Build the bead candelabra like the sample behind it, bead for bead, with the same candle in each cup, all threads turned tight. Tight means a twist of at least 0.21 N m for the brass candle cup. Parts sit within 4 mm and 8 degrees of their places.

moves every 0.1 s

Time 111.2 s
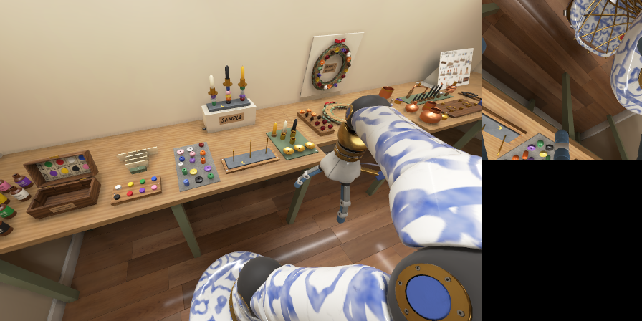C544 R558611329499600500420499440142t500418647i571541647m429541647e535542251

hold
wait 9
B502498498
B508492494
B516484488
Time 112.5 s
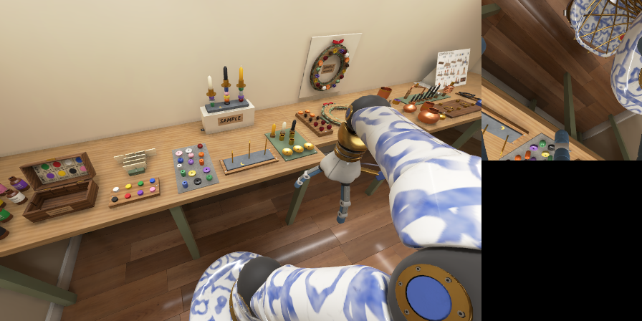C544 R558611329499600500420500440142t500418647i571541647m429541647e535542252

B524476482
B531469477
B536464473
B541458469
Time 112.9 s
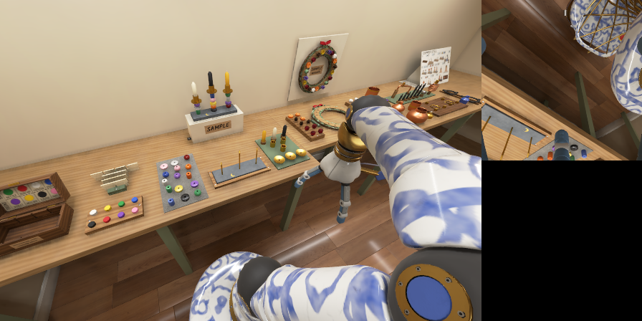C544 R558611329499600500420499440142t500418647i571541647m429541647e535542249

B544455466
B545453465
B546452464
B545453465
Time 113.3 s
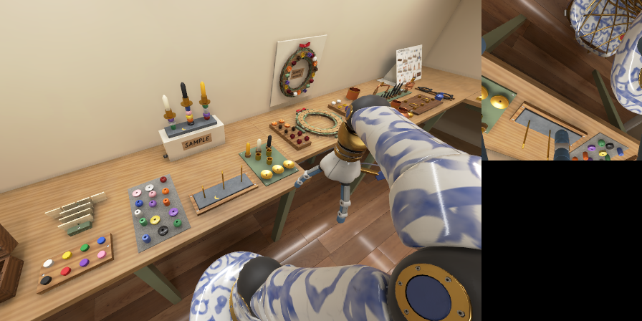C544 R557611329499600500420499440142t500418647i571541647m429541647e535542248

B544455466
B540460470
B535465473
B528471478
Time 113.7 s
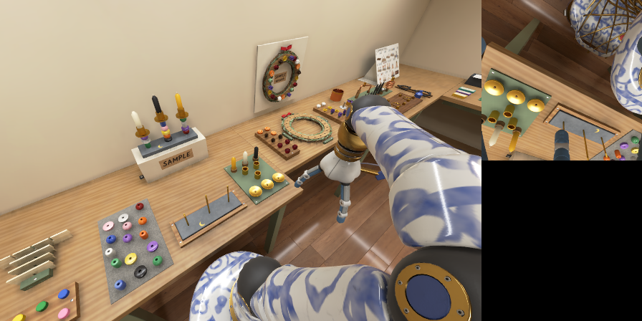C544 R558611328499600500420499440142t500418647i571541647m429541647e535542251

B522477483
B515485489
B507493495
hold
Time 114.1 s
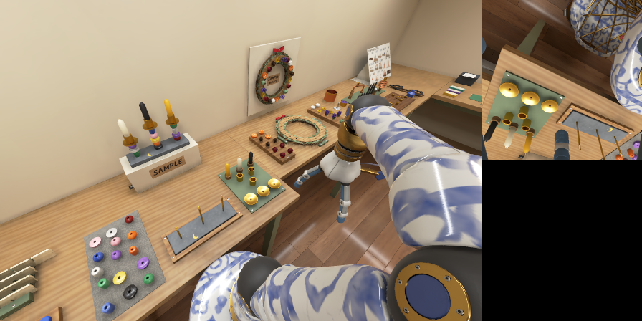C544 R558611329499600500420499440142t500418647i571541647m429541647e535542251

hold
hold
hold
R492501499500502500500t500504500i496498500m504498500
R481503497500505500500t500510500i492495500m508495500
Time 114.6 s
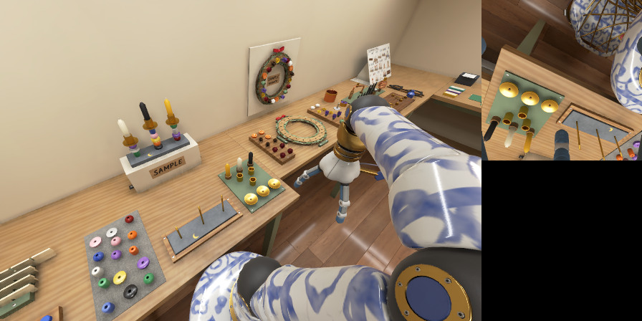C544 R556611328499600500419499441142t500419647i570540647m430540647e535542251

R466506495500507500500t500512500i490494500m510494500
R455508493500508500500t500510500i491495500m509495500
R448510492500509501500t500507500i491495500m509495500
R447510492500510501500t500505500i491495500m509495500
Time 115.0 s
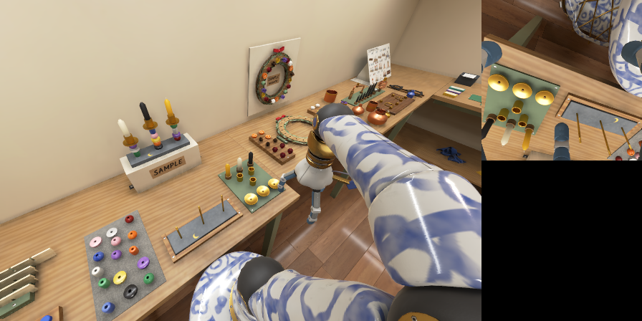C544 R541614326500600500414500449120t500432647i559534647m441534647e532543246

R446510492500510501500t500505500i491495500m509495500
R446509491500509501500t500506500i491495500m509495500
R445509490500509502500t500507500i491495500m509495500
R445510489500509502500t500508500i491494500m509495500
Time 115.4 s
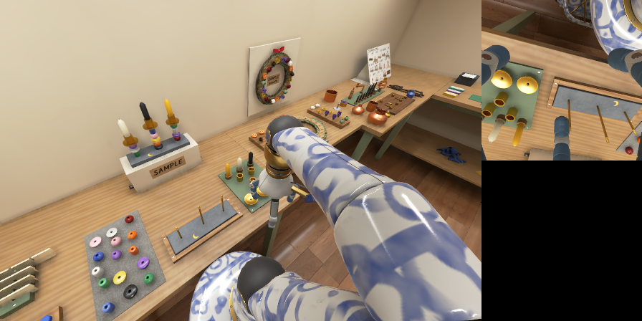C544 R515619322501600500407501464096t500440647i547527647m453527647e530543243

R446510489500510502500t500508500i490494500m510494500
R446510489499510502500t500508500i490494500m510494500
R445510489499509502500t500508500i489494500m510494500
R446509489500509502500t500508500i489494500m511494500
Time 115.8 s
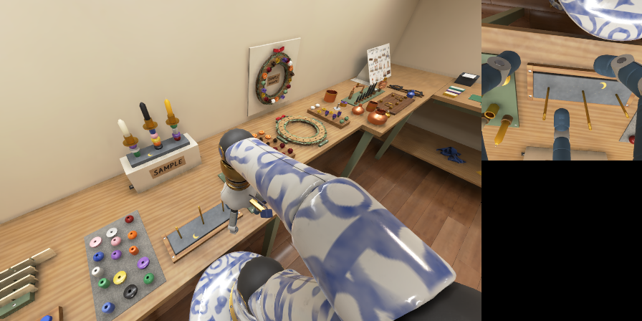C544 R495623318501600500403501476075t500449647i537521647m463521647e526541247

R446509487500509502500t500511500i489494500m511494500
R446510487500509502500t500512499i489494499m511493499
R447511486500509502500t500513499i495497499m505497499
R447510485499510502500t500513500i495497500m505497500
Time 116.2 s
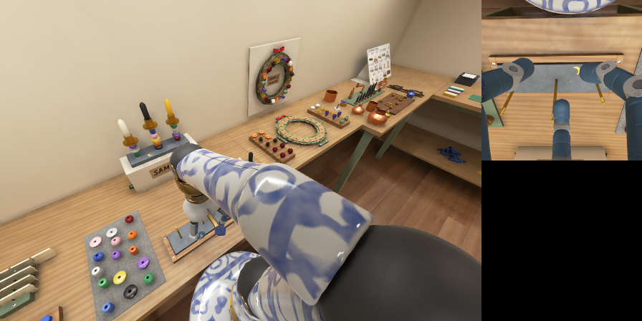C544 R472627313501600501401501490047t500462647i524514647m476514647e520537254

R447510485499510502500t500512500
R447511484500509502500t500502499i494496498m506496498
R447512484500509502500t500511495i482490491m518490491
R447512484499509502500t500502500i498499499m502499499
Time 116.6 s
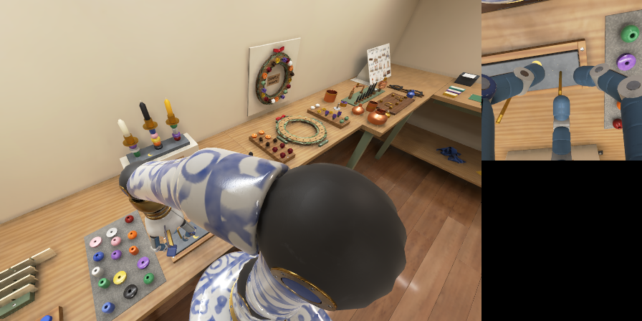C544 R450632306500600501400500504031t500473646i519511646m481511646e509534266

R447512484499510501500t500510498i492495497m508496497
R446511483500510501500t500496503i510505505m491505505
R446511483500509502500t500497502
R448512482500509502500t500496502i508505503
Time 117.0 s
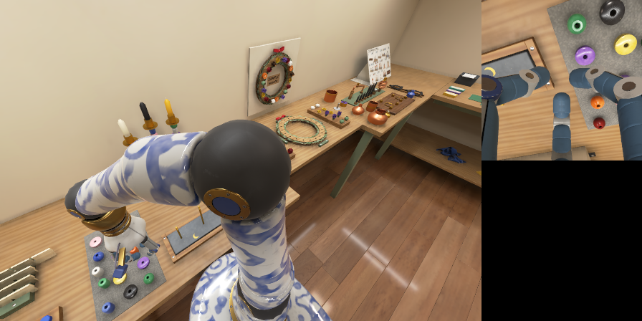C544 R425638298501600501402501520026t500477646i517510646m483510646e494536282

R448512481499510502500m496502501
R448512481499510501500
R449511482500509501500
R452511482500509501500
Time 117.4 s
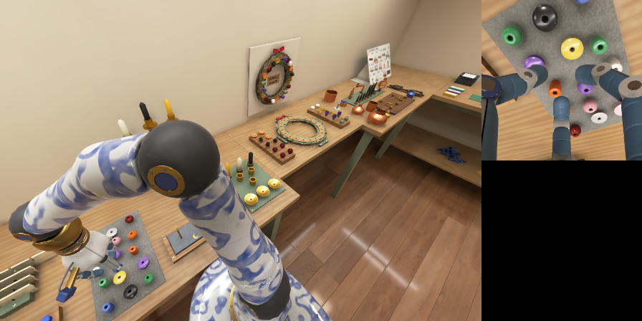C544 R403643290501600500406501534032t500476647i520512647m479512647e475543291

R463508486500508502500
R475506491500506502500
R488503496
R496501499500501501500
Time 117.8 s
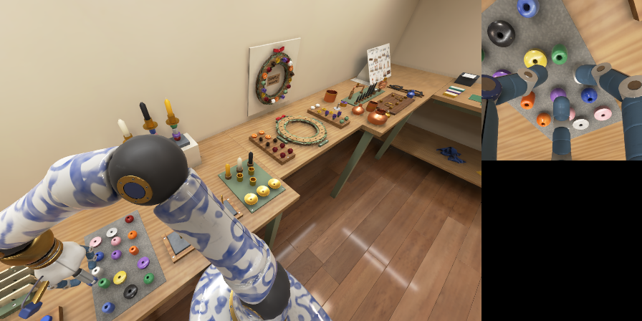C544 R392645286500600500409500542032t500476647i521512647m479512647e465548292

hold
hold
R500506501
R501514501
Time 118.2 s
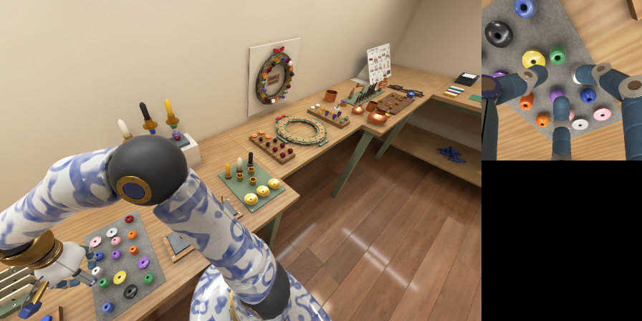C544 R391646286499600500409499542032t500476647i521512647m479512647e465548292

R501523501
R501529501
R501531501e488510507
R501528501e488510507
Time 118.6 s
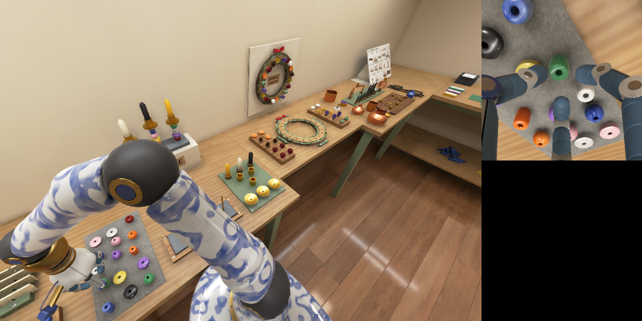C544 R392658287499600500409499542032t500476647i521512647m479512647e460552294

R501521500
R501514499
R500506500
R500502501
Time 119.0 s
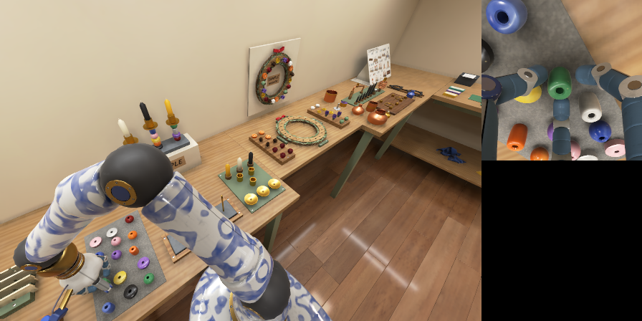C544 R392665287499600500409499542032t500476647i521512647m479512647e457554295

hold
Rt500503500i498499500m503499500
Rt500505500i496497500m505497500
Rt500505500
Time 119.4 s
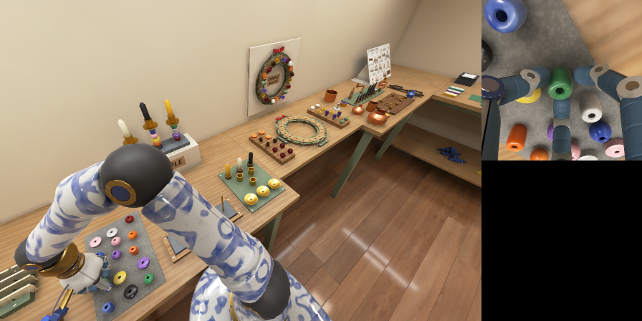C544 R392665287499600500409499542025t500480647i518510647m482510647e457554295

Rt500505500i496497500m505497500
Rt500505500i495498500m505497500
Rt500501500i498499500m501499500
Rt500511494i485492492m515491491
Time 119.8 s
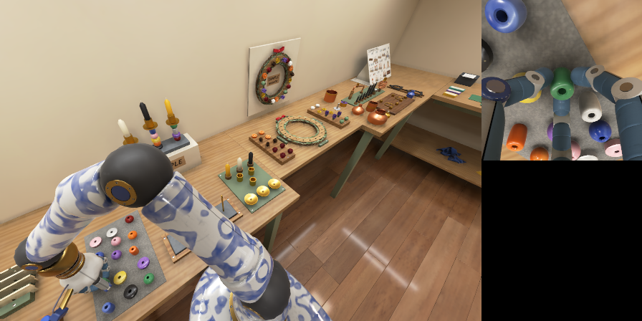C544 R392665287499600500409499542020t500482647i516509647m484509648e457554295

Rt500522487i472484480m528484479
Rt500530480i464479469m537479468
Rm536480469
Rt500528482
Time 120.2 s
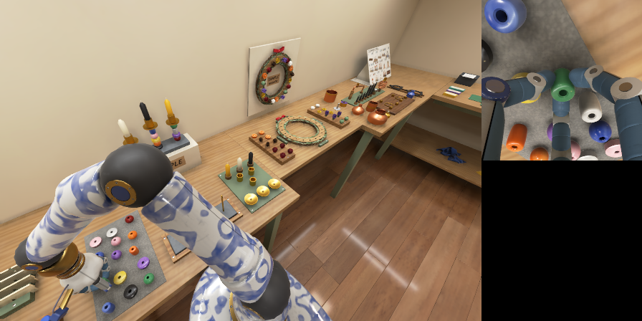C544 R392665287499600500409499542016t500485645i515508646m486508646e457554295

hold
hold
R500492500
R502483501
R509476506500497500500
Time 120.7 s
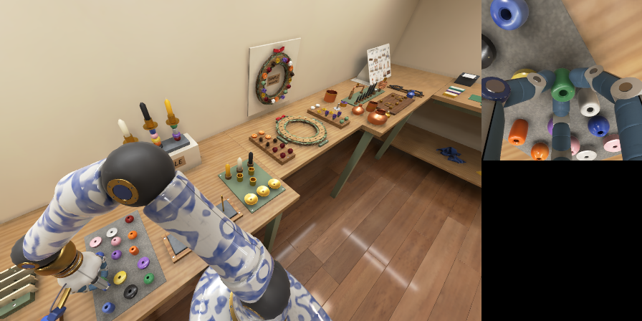C544 R392662287499600500409499542016t500485645i515508646m486508646e459553295

R517474512500494500500
R528475520500491500500
R537478526501489499500
R541480528500488499500
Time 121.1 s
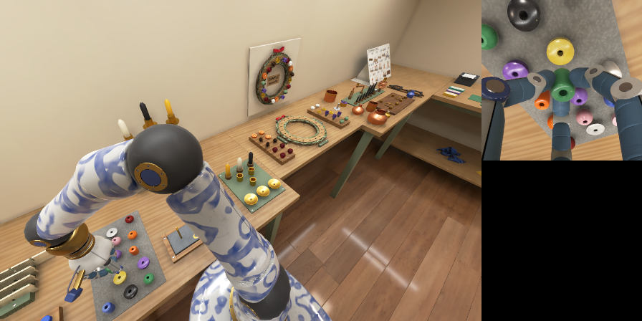C544 R404651295499600501405499531016t500485645i515508646m486508646e473545295

R541480528500488499500
R541480529500488499500
R540480528500488499500
R540480528500487499500t500526483i465481470m536481469
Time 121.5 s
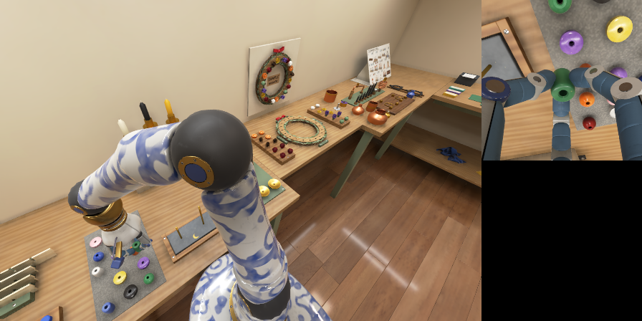C544 R421643307499600500401499513016t500485645i515508646m486508646e489538290

R541480528500487499500
R541480528501488499500
R537482526501489499500
R528486520500490499500
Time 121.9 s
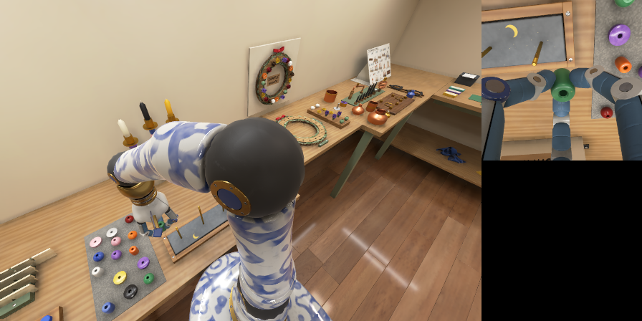C544 R436636317498600500400498497016t500485645i515508646m486508646e500535279

R519491513500492499500
R509496507
hold
hold
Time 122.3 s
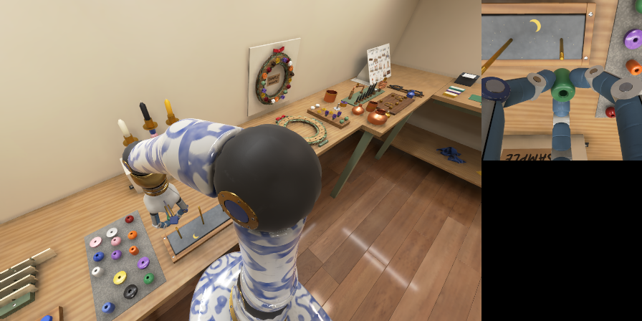C544 R443632322499600500401499488016t500485645i515508646m486508646e502534277

hold
R502506499500500501500
R503514499500500503500t500526484m537482469
R503518499500500504500
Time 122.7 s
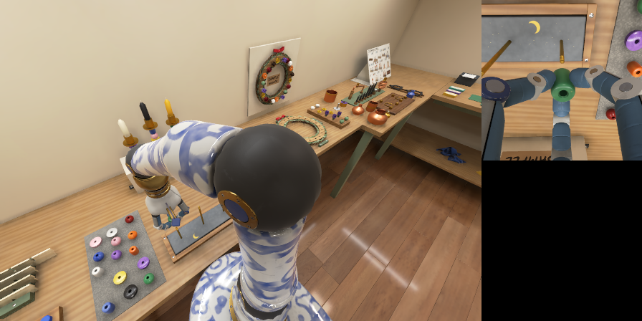C544 R444635321497600500401497488016t500485645i515508646m486508646e502534277

R502519498500500503500
R501517498500500502500
R500516499
R500522500
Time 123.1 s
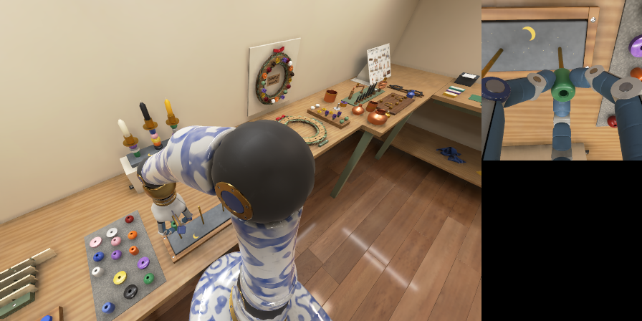C544 R444642321494600500401494488016t500485645i515508646m486508646e501535280

R500529500i464481469
R500533500
R500533500
R500525500
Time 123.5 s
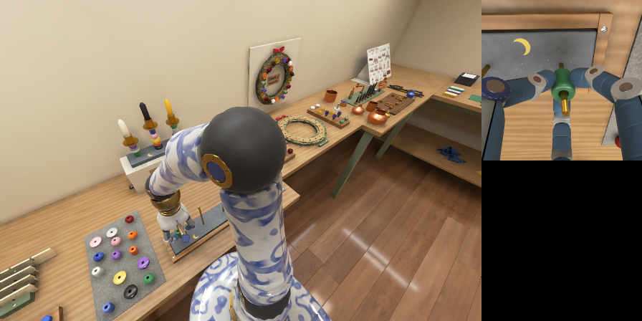C544 R444657321494600500401494488016t500485645i515508646m486508646e496536290

R500515500
R501507499
hold
hold
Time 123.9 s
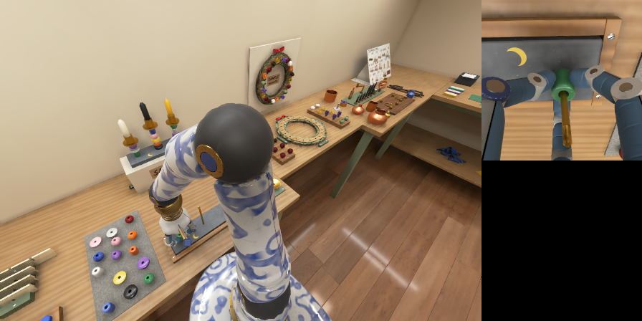C544 R444661321494600500401494488016t500485645i515508646m486508646e494537293

hold
Rt500513493i479489487m521490487
Rt500499500i499500500m501500500
Ri501500500m499500500
Rt500499500i501500500m499500500
